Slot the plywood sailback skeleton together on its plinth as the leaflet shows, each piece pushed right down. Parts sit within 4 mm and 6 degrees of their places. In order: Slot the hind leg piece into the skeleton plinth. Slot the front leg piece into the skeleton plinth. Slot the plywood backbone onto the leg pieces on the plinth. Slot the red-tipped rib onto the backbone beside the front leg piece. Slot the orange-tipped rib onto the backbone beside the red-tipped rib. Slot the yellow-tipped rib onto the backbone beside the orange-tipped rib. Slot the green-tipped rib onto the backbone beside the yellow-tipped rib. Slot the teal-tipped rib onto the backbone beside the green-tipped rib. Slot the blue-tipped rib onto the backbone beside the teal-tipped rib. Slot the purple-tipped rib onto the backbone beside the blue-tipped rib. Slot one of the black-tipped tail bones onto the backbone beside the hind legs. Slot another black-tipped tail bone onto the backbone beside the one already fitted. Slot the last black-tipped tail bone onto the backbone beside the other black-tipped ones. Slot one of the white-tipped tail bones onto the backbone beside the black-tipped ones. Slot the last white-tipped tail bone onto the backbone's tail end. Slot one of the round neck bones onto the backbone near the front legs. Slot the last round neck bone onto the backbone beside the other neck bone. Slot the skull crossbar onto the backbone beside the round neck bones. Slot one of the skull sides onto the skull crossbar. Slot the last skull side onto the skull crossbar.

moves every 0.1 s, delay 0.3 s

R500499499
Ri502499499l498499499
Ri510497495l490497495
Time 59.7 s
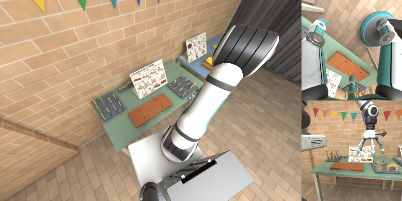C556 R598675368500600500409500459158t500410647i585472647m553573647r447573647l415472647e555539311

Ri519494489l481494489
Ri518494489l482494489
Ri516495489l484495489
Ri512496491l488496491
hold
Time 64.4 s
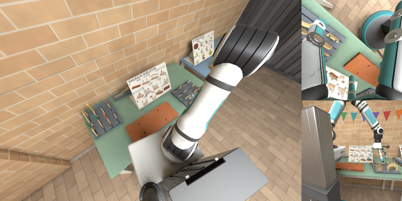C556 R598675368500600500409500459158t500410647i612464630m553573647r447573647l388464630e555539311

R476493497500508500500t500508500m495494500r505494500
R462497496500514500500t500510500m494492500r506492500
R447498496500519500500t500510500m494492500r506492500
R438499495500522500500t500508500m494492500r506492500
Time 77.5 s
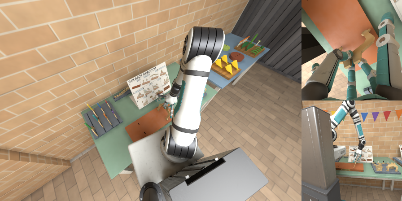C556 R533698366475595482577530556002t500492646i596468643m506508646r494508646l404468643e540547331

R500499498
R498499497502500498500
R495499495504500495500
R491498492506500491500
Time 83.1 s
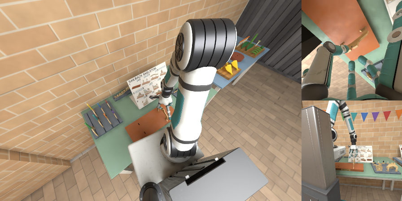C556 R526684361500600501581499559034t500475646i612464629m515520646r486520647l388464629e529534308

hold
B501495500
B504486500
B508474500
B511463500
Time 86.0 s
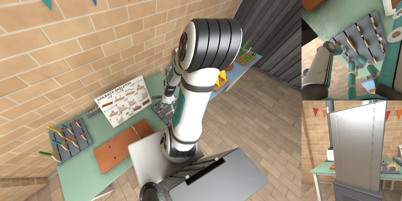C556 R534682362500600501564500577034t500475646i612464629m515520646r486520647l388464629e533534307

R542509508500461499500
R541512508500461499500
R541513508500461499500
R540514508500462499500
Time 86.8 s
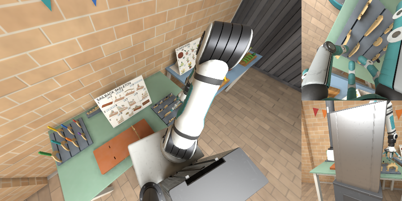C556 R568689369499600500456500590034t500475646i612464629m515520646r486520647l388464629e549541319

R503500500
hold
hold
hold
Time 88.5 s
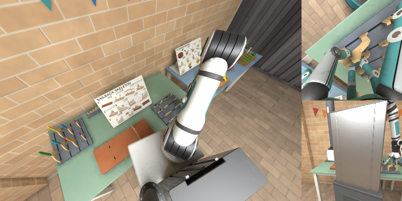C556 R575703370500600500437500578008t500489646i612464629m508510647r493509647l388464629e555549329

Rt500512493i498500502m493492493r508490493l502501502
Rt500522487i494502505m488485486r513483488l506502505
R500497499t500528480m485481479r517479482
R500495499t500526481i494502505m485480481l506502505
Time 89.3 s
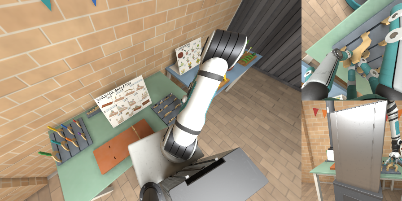C556 R575701370500600500437500578002t500491646i605466636m506507647r495507647l395466636e554548327

R500495500l506502504
Ri495502503m485481483r515478482l506502504
hold
R499499499
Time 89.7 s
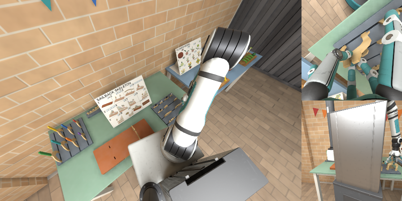C556 R575697370500600500437500578002t500491646i598468641m506507647r495507647l402468641e553546325

Ri497501502r516478481l501500500
R496496499
R491492499500498500500
R477481497499495499500m485482483l502501501
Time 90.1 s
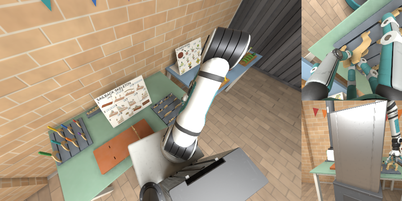C556 R575697370500600500437500578002t500491646i594470643m506507647r495507647l407470644e553546325

R463470496499492499500i500500499l503501501
R448461493499488498500
R440456490498486498500t501524482m485482484r516478480l503501501
R437455488498485498500t501524482i497501501
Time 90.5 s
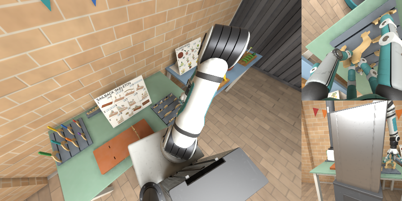C556 R565690369501600499432501573002t500491646i592470644m506507647r495507647l408470644e546541319

R437458486498485498500
R438466484498485498500
R440476482498485498500
R441487481499485498500
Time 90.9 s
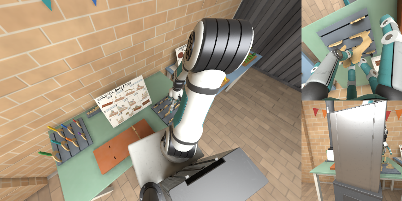C556 R539671365506600498418506556002t500491646i590471644m506507647r495507647l411471645e532532300

R442495479499485498500
R444499477499485498500t501524482m485483484r516477479
R445500475499485498500
R446500473499485498500
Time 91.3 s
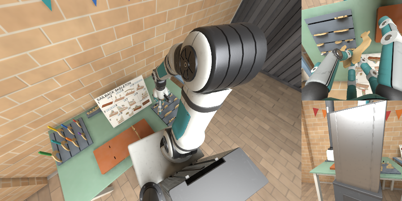C556 R513664357512599499408511537002t500491646i589471645m506507647r495507647l411471645e528530289

R447500471499485498500t501524483m485483485r517477479
R448500469499485498500t501524483
R449500467499485498500t501524483
R450500465500485499500t501524483
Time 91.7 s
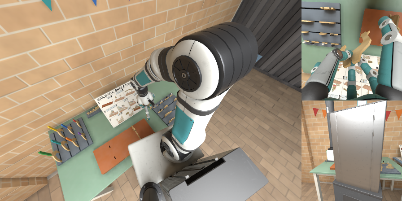C556 R490664346517599502403516515002t500491646i589471645m506507647r495507647l411471645e524530288

R452500463500485499500t501524483
R454501461500485498500t502524482r517476478
R454504459500486498500t502524482
R455513457500486498500t502524482m485484485
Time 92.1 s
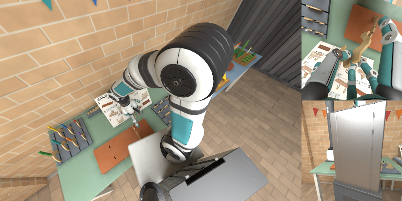C556 R468664331520598507402520493002t500491646i589471645m506507647r495507647l411471645e517531288

R456522455500485498500t502524483
R458533453500485498500t502524483
R459541451501485498500t502524483
R460544449501485498500t502524483
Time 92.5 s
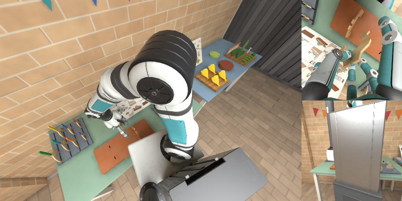C556 R449669313522597513407525472002t500491646i589471645m506507647r495507647l411471645e502534287

R462544449501485499500t502524482r517476477
R469539454501487499500t502524483m486484486
R477532462500490499500t502524483
R485520476500494500500t502524483
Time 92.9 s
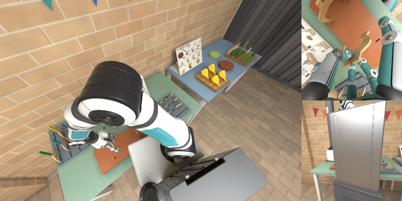C556 R431687292523595521417530453002t500491646i589471645m506507647r495507647l411471645e479546279

R493510488500497501500t502524483
R498503496t502524483
Rt502524482m486485486
Rt502524482
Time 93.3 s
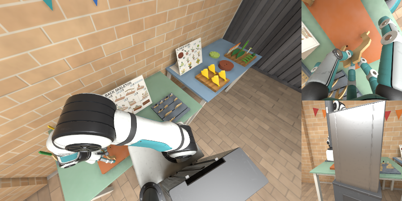C556 R424697280522595524422532445002t500491646i589471645m506507647r495507647l411471645e470554272

Rt502524482r518475476
R501500500t502524483
Rt503524483
Rt503524483m486485487
R502500501t503524483
Rt503524483
Rt503524483
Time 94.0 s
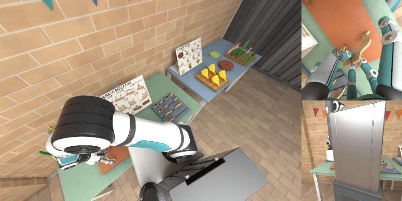C556 R424697280521595524422531445002t500491646i589471645m507507647r495507646l411471645e470555272

Rt503524483
Rt503524483
R501499500499499499500t503524483m486486487r518475475
R501500501t503524483
R501502502t503524483
R501502501t503524483
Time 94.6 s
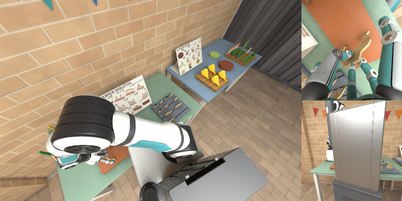C556 R424697280522595523423531445002t500491646i589471645m507507647r496507646l411471645e470555272

R500502500t503524483
R500502500t503524483r518474475
Rt503524483
R500500499t504524483
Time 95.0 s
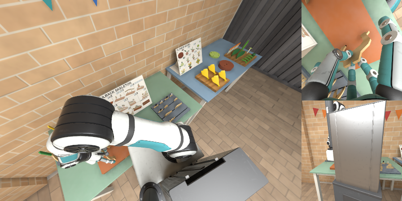C556 R424698281522595523423531444002t500491646i589471645m507507647r496507646l411471645e469555272

Rt504524483m486486488
R500500498t504524483
Rt504524483
R499499500t504524483
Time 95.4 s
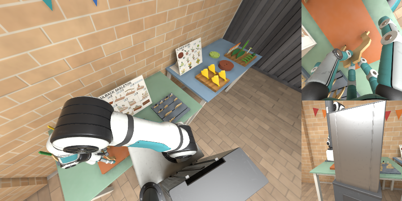C556 R423699280522595523423531444002t500491646i589471645m507507647r496507646l411471645e468556272

R500499501t504524483r518474474
R501500500499500500500t504524483
Rt503523483m483481481r516474476
R501500501t503523483
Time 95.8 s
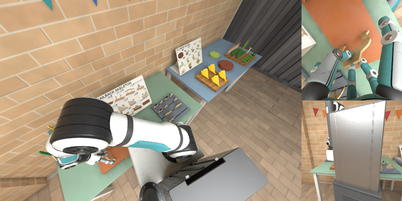C556 R423699280522595523423531444002t500491646i589471645m507507648r496507646l411471645e468556272

R502500502499500501500t503523483m483482482
R505500503498500504500t503523483m484482483
R508499505495500507500t503523484
R512499508492500510500t503523484
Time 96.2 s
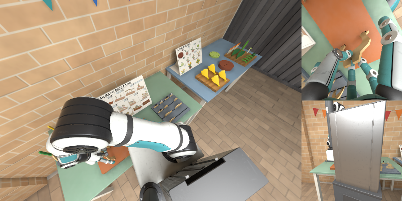C556 R423699280522595522423530444001t500491646i589471645m506507647r495506646l411471645e468556273

R511499508493500510500t503523484
Rt503523484
R502500501t503524484
Rt503524484
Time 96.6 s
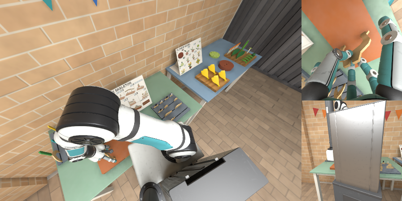C556 R426699282509599514420516442001t500491646i589471645m506507647r495506646l411471645e474550276

Rt503524483
R503500502498500503500t503524483
R507501504496501507500t503524483
R510502506494501508500t503524483r516474476
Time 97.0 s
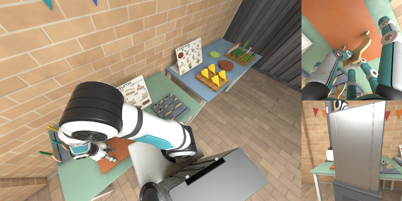C556 R426699283508599513420515442001t500491647i589471645m506507647r495506646l411471645e474550277

R509504506494500508500t503524483
R506505504496500506500t503524483
R503504501t503524483
Rt503524483
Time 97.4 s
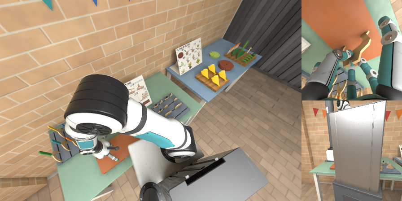C556 R429700284498600506419502441001t500491647i589471645m506507647r495506646l411471645e478547280

Rt503524483
Rt503524483
Rt503524483m485483483
Rt503524483
Rt502513492m492491492r509485489
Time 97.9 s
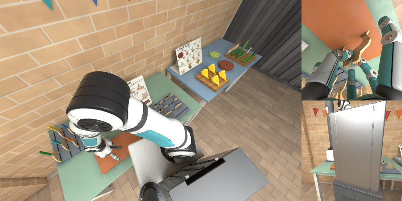C556 R429701284496600504419499441002t500490647i589471645m506507647r495506647l411471645e477547281

Rt500501500m500500501r501500500
Rt500499500m500501500r500501500
hold
Rt500500499m500500499r500500499
Rt500499499m500500499r499500499
Rt500496499i502499499m502503499r497503499l498499499
Rt500491499i511496494m503506499r495506500l488496494
Rt500489500i516495491m505509500r494509500l484495491
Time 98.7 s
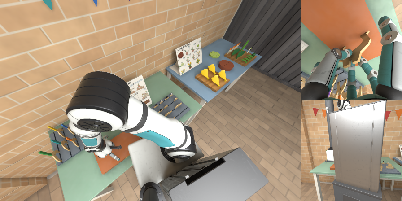C556 R429701284496600504419499442007t500488647i589471645m508509647r494508647l411471645e477548281

Rt500493500i513496492l485495490
Rt500498500i512496491l489496492
Ri509497493m501502500l491497493
Ri507498494l494498495
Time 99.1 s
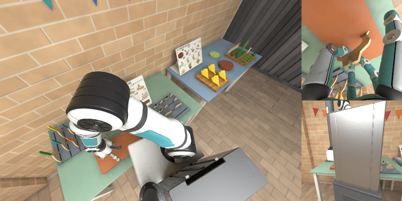C556 R429701284496600504419499442025t500477646i603467637m512516647r488516646l397467637e477548281

Rl497499497
hold
Ri502499498
Ri502499498l497499497
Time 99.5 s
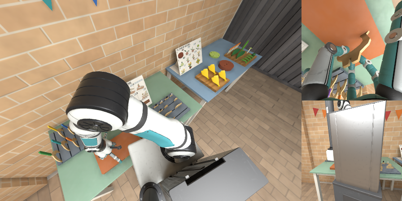C556 R429701284496600504419499442028t500478646i611464631m513518647r487517646l388464630e477548281

hold
Ri504499496l497499497
hold
R501496500
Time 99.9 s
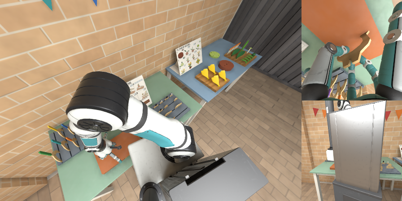C556 R429701284496600504419499442028t500478646i610464632m513518647r487517646l389464631e477548281

R501493500
R501484502500501500500
R500471505500502500500
R499460515500506500500
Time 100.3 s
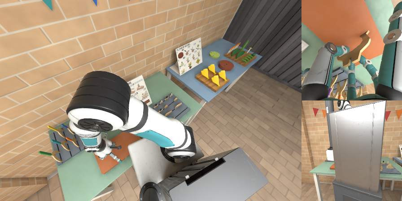C556 R429700284496600504419499442028t500478646i611464631m513518647r487517646l388464630e479547281

R496454529500513500500
R492451543500519499500
R490451555499524499500
R489451562499527499500
